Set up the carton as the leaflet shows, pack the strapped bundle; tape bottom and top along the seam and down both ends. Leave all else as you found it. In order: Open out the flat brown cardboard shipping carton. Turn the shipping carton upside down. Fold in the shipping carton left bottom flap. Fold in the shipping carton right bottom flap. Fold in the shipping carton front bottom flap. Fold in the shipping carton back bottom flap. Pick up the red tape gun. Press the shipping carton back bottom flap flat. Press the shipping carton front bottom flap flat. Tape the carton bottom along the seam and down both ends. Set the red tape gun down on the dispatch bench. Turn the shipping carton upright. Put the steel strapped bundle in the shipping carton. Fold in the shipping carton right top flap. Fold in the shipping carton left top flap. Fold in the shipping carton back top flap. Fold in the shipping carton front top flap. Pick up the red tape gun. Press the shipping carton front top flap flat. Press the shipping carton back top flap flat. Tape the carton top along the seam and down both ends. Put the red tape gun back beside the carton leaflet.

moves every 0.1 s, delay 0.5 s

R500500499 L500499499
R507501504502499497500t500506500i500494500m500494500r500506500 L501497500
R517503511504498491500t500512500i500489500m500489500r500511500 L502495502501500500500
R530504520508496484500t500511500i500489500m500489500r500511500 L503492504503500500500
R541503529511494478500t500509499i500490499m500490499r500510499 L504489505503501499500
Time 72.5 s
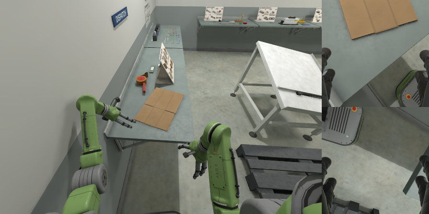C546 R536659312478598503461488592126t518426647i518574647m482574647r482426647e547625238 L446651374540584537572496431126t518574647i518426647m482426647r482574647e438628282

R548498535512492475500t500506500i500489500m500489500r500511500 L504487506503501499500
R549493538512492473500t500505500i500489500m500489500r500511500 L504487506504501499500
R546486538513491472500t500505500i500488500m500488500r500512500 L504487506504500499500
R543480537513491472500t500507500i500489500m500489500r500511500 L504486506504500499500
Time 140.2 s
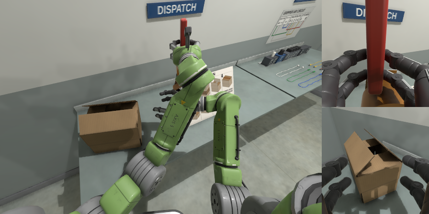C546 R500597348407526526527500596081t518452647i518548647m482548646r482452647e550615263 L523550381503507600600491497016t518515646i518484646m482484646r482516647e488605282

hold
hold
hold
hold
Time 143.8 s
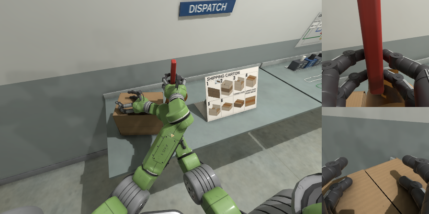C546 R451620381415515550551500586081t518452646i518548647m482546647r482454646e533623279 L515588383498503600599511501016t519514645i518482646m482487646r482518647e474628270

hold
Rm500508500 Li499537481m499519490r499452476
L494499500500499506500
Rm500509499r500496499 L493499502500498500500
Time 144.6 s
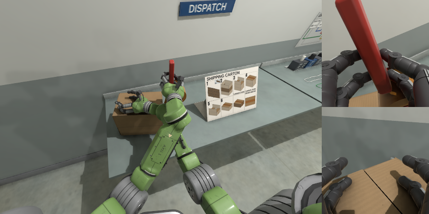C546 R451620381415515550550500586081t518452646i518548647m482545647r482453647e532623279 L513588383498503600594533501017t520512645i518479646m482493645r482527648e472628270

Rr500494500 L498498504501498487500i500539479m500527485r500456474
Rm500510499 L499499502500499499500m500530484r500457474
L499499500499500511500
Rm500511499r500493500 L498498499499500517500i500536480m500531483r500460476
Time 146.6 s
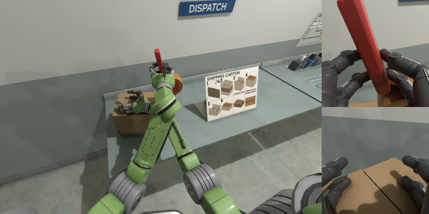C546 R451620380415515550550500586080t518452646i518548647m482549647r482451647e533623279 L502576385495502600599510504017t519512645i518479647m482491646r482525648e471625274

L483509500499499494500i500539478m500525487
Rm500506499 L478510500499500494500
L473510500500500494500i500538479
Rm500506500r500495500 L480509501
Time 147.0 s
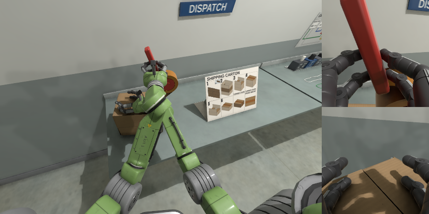C546 R451620381415515550551500586080t518452646i518548647m482550647r482452646e533623279 L493573384495501600600495505017t519512645i518480646m482490646r482522647e468625274

Rm500506500r500495500
L499507502499500502500
Rm500505500
R501513498r500495500 L499507502
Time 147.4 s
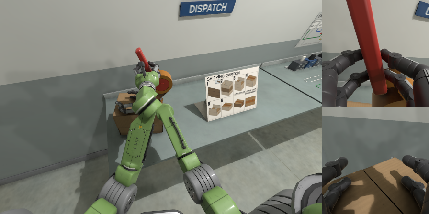C546 R451620381415515550551500586080t518452646i518548647m482550646r482452646e533623279 L484574384495501600598482505016t519512645i518480646m482489646r482521647e464627272

R501504490499496497500m500505500 L492508502498499501500
R501494480499493498500 L485508501499499500500m500524488
R508491465499491499500m500503499 L481508500499499500500
R515491454500491499500m500498500r500498500 L480508498499499500500
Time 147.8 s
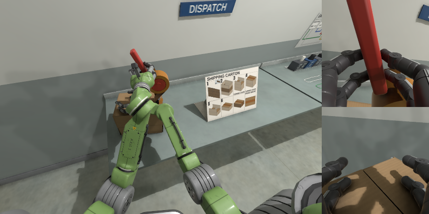C546 R451620381415515550551500586080t518452646i518548647m482549647r482452646e533623279 L481574384495501600598479505016t519512645i518480646m482488646r482521647e462628271

R522495452500492499500m500495500r500503500 L480508497499499501500
R528497460500493500500m500495500r500504500 L478509497499500501500
R539498477500495500500m500496500 L468512498499500498500
R548499494500497500500r500502500 L459515498499500496500
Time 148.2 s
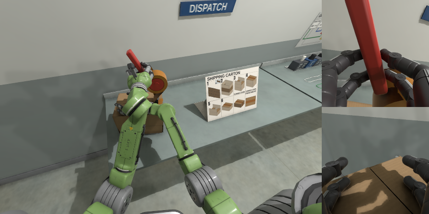C546 R452619374412517545545500589080t518452646i518548647m482554647r482449647e534623277 L477575383495501600597476505017t519512645i518480646m482489646r482521647e461628269

R553499503 L453517498499499495500m501523489
R554499505 L452517497499499495500
R555499505 L452517496500499496500
R556499505 L453516495500500496500m501521491
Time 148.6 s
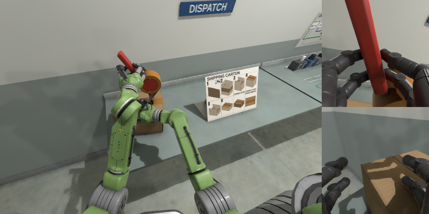C546 R462617357408517536537500593080t518452646i518548647m482549646r482450646e541626264 L468576383495501600596472505017t519512645i518480646m482489646r482521647e457629268

R556499505 L453516495499500496500
R554500507 L452517496499499496500
R544504516 L453519496499499494500
R533510527 L454522496499499491500
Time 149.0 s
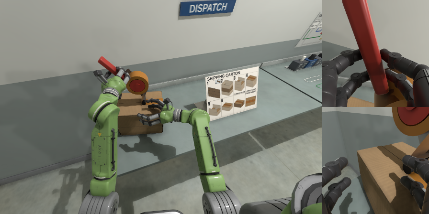C546 R484617357408517535535499594081t518452646i518548647m482548647r482452646e546626261 L449580381495501600591460505017t519512645i518480646m482490645r482522647e451631263

R520517539 L454524496500499489500
R511521546 L455524496500500488500t499483492i501539479m501520491r501454474
R506522549500502500500 L455524496500500488500
R505522549e507499542 L455524495500499487500e494501499
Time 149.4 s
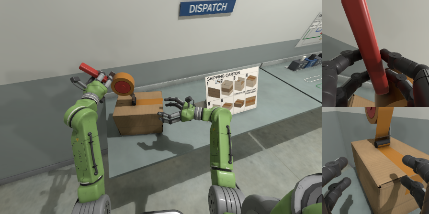C546 R507617360408517535535499594081t518452646i518548647m482548647r482452646e550625264 L429584380495501600585448505017t519512645i518480646m482490646r482523647e445633260

R503520543500502499500 L455523494501499487500
R500518534 L458521494501500487500i501539478m501521490r501455473
R493514519 L468516495501500488500
R489511507 L479513496500499489500
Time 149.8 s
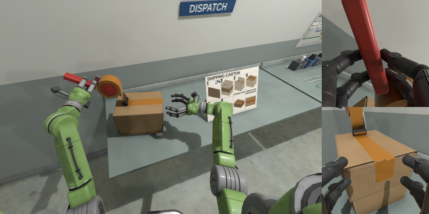C546 R515624376407517534534500594081t518452646i518548647m482548647r482452646e555623278 L411592378496501600571430504017t519512645i518480646m482490646r482522647e441634258

R492506500 L485509496501499490500i501538478m501523489r501456473
L486508495501500489500i501540477m501524489r501457474
R500500498 L486507495502500486500t500482491i501538477m501535483r501465477
L487507495502500485500t501482491i501537478m501541479r501468479
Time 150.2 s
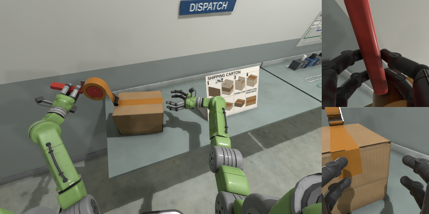C546 R516632393408517534535500594081t518452646i518548647m482548647r482452646e558619294 L393599376496501600553415503017t519512645i518480646m482489646r482521647e436633257

L492504497501500489500i501537478m501540480r501468479
L497499498i501538478m501538482r501468480
L500498499500499498500
hold
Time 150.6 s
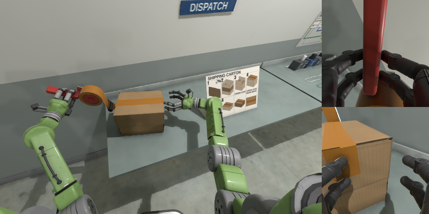C546 R513634394408517535536500593080t518452646i518548647m482548647r482452646e557620295 L386604375496501600537407502016t517513646i518481646m482479649r482511644e434633257

L501498498500500498500
Lm500538481r500468480
hold
L501499499
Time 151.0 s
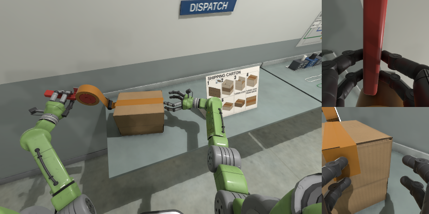C546 R513634394408517536536500593080t518452646i518548647m482548647r482452646e557620295 L383606375496501600526404502016t517513645i518481646m482480649r482511644e433633257

hold
R501499498
Lt502482491r500469481
hold
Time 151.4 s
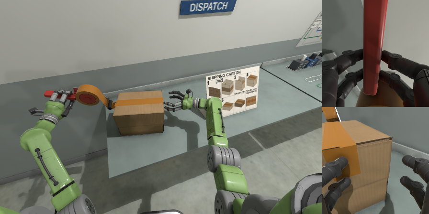C546 R513634394408517536536500593080t518452646i518548647m482548647r482452646e557620295 L383606375495501600525403502016t517513645i518482646m482480649r482511644e433633257

hold
R499499500e500492503 L504502501500504496500t502482492m500539480e498493502
R498499501 L507506503500507493500
R497499500 L509505502500505490500
R496501499 L509505500500502489500r499469482
R497498498 L506505499501500492500
R498498498 L505508499
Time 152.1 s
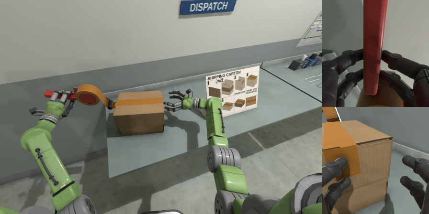C546 R513634394408517536536500593080t518452646i518548647m482548647r482452646e557620295 L384606375496501600525403502016t517513645i518482646m482480648r482511644e433633257

L506507499500501500500t502479490i499536478m499539480r499470482
R497499499t501496501 L508503500500501502500
Rt501495501 L509500500500501502500
L511499500499500503500
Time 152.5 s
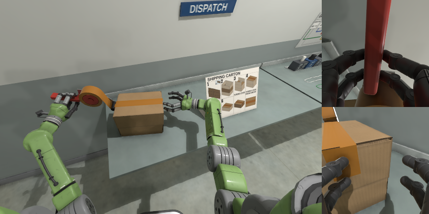C546 R512636394408517536536500593078t518454646i518548647m482548647r482452646e557620296 L387611376502501600514401501016t517514646i518483646m482480648r482511645e433633257

R499500499t500494500 L512492500499500508500i499534479m499539479r499470483
R500500499t500493500 L513484500499501514500
R501499499t500493500 L512480500499501516500
R501499499 L512481500498500516500
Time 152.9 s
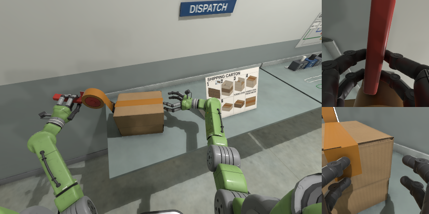C546 R512636394408517535536500593077t518455646i518548647m482548647r482452646e557620296 L388614376502501600517401501016t517515646i518484646m482480648r482511645e434635256

L514481499499500516500i499535479m499538480r499469482
R501499498t500500499 L516481499499500514500i499535479m499538480r499469482
Rt500501500 L517481500499500513500i499535479m499538480r499469482
Rt500503500 L517481500499500514500i499535479m499538480r499469482
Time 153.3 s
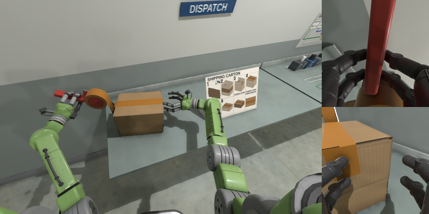C546 R512636394408517535536500593081t519452647i518548647m482548647r482452646e557620296 L392610376502503600535406502016t517515646i518484646m482481648r482512645e435634256

R501499499 L518483500499501514500i499535479m499538479r499469482
Rt500502500 L518483500499501512500i499535479m499538480r499469482
R500499499 L518486500i499535478m499538479r499469482
R499499498 L519488500500500499500i499534479m498538480r498469482
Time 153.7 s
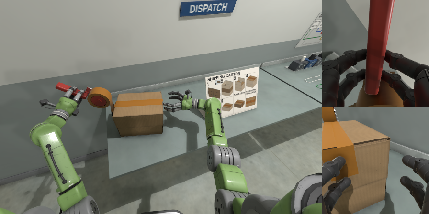C546 R513636394408517536536500593084t519449646i518548647m482548647r482452646e557620296 L398603377500505600556417504016t518515646i518484646m482481648r482513646e437633256

R498499498 L519490500501500495500i499534479m498539479r498469482
R498499498 L517489500i498534479m498538479r498469482
L502493499500500500500t502477489i498533480m498539479r498471483
R499499499 L485496498500500504500i498532481m498540479r498472484
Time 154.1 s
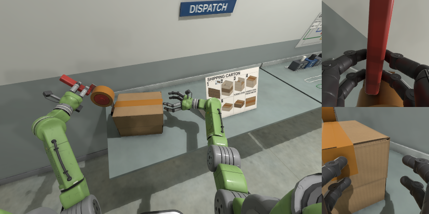C546 R513636394408517536536500593081t519451647i518548647m482548647r482452646e557620296 L405596377500507600572430505016t518515646i518484646m482481648r482513646e438632257

R500499499t500497500 L475497496500500506500i498533480m498540479r498472484
R501499499 L474499496499500507500t502477489i498533481m498539479r498469483
L484499497i498533481m498538480r498468482
Li498533481m498538480r498468482
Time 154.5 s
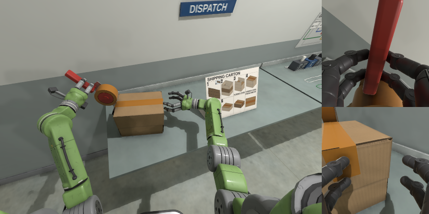C546 R512636394408517535536500593078t519455646i518548647m482548647r482452646e557620296 L412593378500507600571430505016t517517647i518485645m482479648r482511645e440631257

L500497498i498533481m498537480r498468482
Li498533481m498537480r498468482
R504497498t500503500i500497500m500497500r500503500 L500498498500500501500i498533481m498537480r498468482
R519489494t500509500i500492500m500491500r500509500 L499497500501503505500i498533481m498537480r498468482
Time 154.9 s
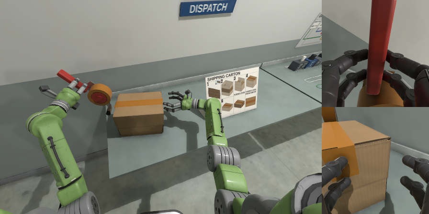C546 R512636394408517536536500593080t519452646i518548647m482548647r482452646e557620296 L403592377499507600578437505016t518516646i518485645m482482647r482514646e437630259

R536479490500501500500t500512500i500488500m500488500r500512500 L498495502501507509500i498533481m498537480r498468483
R543471486500503499500t500510500i500488500m500488500r500512500 L500493503502511514500i498533481m498538480r498468483
R542465482499506499500t500511500i500488500m500488500r500512500 L503491502503514519500i498533481m498538479r498468482
R540462480499508499500t500511500i500489500m500489500r500512500 L509489502505515523500i498532481m498538479r498468482
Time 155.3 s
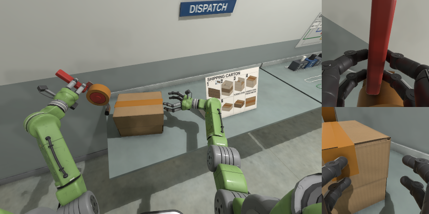C546 R513636394408517536536500593081t519452646i518548647m482548647r482452646e557620296 L402592377499508600578438506016t518516646i518485645m482482647r482514646e436630259

R538461480499508498500t500506499i500490498m500491498r500509498 L515489501506515526500i498532481m498538479r498467482
R537461481499508498500t500501500i500498500m500499500r500501500 L522490500507515527500i498532481m498538479r498467482
R538462482499508499500t500501500i500498500m500498500r500502500 L527491499508514528500i498532481m498538479r498467481
R538463482499508499500t500510498i500487497m500487497r500513497 L532492498509513528500i498532481m498537479r498467481
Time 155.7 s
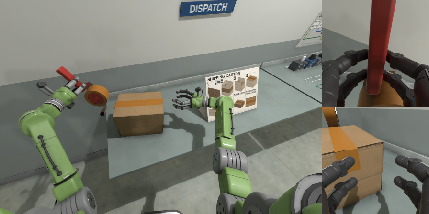C546 R527627390410518539540500592056t519464646i518536647m482536647r482464647e561619292 L402591378509506599588453495016t518516646i518485645m482482647r482514646e433629262

R538462481499509499500t500501500i500499500m500499500r500501500 L535492497510512528500t501476488i498532481m498537479r498467481
R538462481499509499500t500503499i500495499m500496499r500504499 L537493495511511528500i498532481m498537479r498466481
R538462481499508498500t500497502i500506502m500506502r500494502 L540494494511510528500i498532482m498536480r498466481
R537462481499508498500t500499501 L541497494512509528500i498532482m498536480r498466481
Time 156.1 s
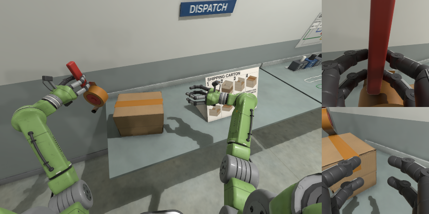C546 R543611382416521550551500586040t519471646i518527646m482528646r482473646e565618284 L410587379529504596595491472016t518516646i518485645m482483647r482514647e428628267

R535464482499508499500m500503501 L543499494513509529500i498532482m498536480r498465481
R522477488500505499500 L544500492513509529500i498532482m498535480r498465481
L544501491513508529500i498532482m498535480r498465480
R500499499500500500500 L544503492513507528500i498532482m498535480r498464480
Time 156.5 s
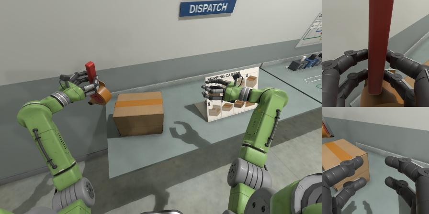C546 R559596375424524560562501578030t519476645i518522645m482523645r482478645e569614278 L425584378542505590584535459016t518516646i518485645m482484647r482515647e429629269

L544505492513507529500t501476488i498532482m498535480r498464480
L544506490513508529500i498532482m498534480r498464480
L544506489514508529500i498532482m498534481r498464480
L544509489514508529500i498532482m498534481r498464480
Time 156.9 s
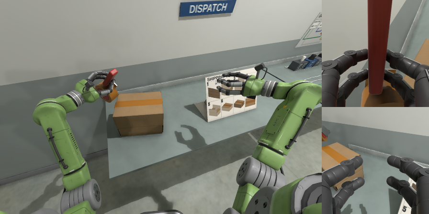C546 R571584370430526567569500572035t519474647i518526647m482526646r482474647e573608276 L443585375551508586556573460016t518516646i518485645m482484647r482516647e434631269

L543511489513507530500i498532482m498534481r498463480
L542512489513507530500i498532482m498533481r498463480
L542513489512508530500i498532482m498533481r498463479
L541516489511508530500i498532482m498533481r498463479
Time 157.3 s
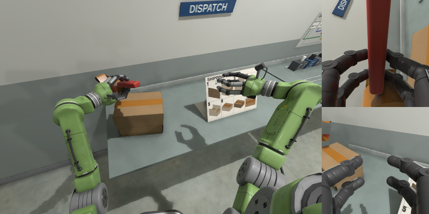C546 R571584370430526566569500573035t519474647i518526647m482526646r482474647e573608276 L460587372555513583522593471016t519516646i518485645m482485647r482517647e440634267

L539517489511508530500i498532482m498533481r498463479
L538519489511509531500i498531482m498533481r498463479
L537520489510509531500i498531483m498533481r498463479
L536521488508509531500i498531483m498533481r498463479
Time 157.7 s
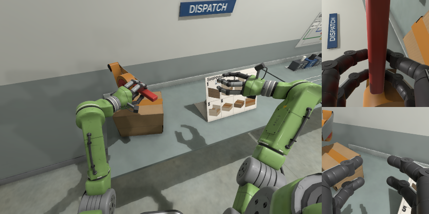C546 R570584370430526566569500573035t519474647i518526647m482526646r482474647e573608276 L481593367556522580473596493016t519516646i518485645m482486647r482517647e447636265

L534524488507510531500i498531483m498533481r498463479
L533525489505511531500i498531483m498533481r498463479
L531527490504511531500i498531483m498533481r498463479
L529529490502512530500i498531483m498533481r498463479
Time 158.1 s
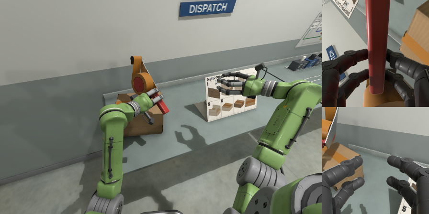C546 R570584370430526566569500573035t519474647i518526647m482526646r482474647e573608276 L498602363553533578435575513016t519516646i518485645m482486647r482517647e453638263

L528531490500513529500i498531483m498533481r498463479
L526533490498514529500i498531484m498533481r498463479
L524534491496515528500i498531484m498533481r498463479
L521535492493516527500i498531484m498534481r498462479
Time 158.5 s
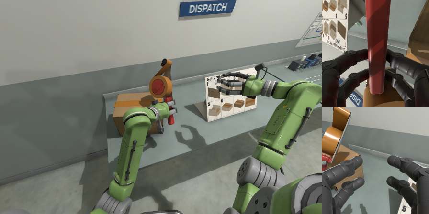C546 R570584370430526566569500573036t519474647i518526647m482526646r482474647e573608276 L512614359546549574412538530016t519516646i518485645m482485647r482517647e459638263

L519537492490517525500i498531484m498534481r498462479
L517540493486517523500i498531484m498534481r498463479
L514541495483517520500i498530484m498534480r498463479
L510538497482516515500i498530484m498535479r498463478
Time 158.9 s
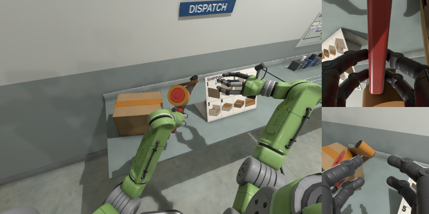C546 R570584370430526566569500573036t519474647i518526647m482526646r482474647e573608276 L523627355536565567411504545016t519516646i518485645m482485647r482517647e467636265

L506534498482514510500i498530484m498535479r498463478
L503529498484512506500i498530485m498535480r498463479
L501524499486509503500i498530485m498535480r498463479
L500517499489506501500i498530485m498535480r498463479
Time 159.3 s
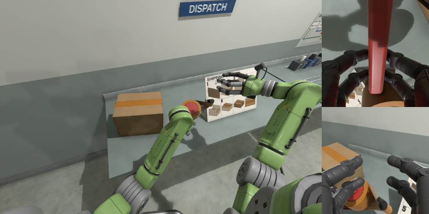C546 R570584370430526567569500573036t519474647i518526647m482526646r482474647e573608276 L531644352521585548428481567016t519516646i518485645m482485647r482516647e475631271

L499512499492505500500i498530485m498535480r498463479
L499510499496503499500i498530485m498534480r498463478
L499509499i498530485m498535480r498463478
Lt500475487i498530485m498535480r498463478e501508501
